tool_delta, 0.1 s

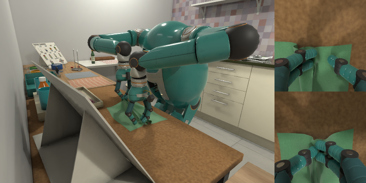R -59 287 768, 1 100 0, 85 -1 52, 0, tips 0 -13 146, 12 -1 146, -12 -2 145. L 11 315 579, 2 100 2, -86 3 -52, 21, tips 0 21 145, 12 -13 146, -12 -20 146. Base. Camera 1138, 0 32 95, 100 -1 0

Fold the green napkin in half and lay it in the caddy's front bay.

R500500500500500500501t500521489i500486493m500487493 L500515507500500500505t500501500i500493501m500499500
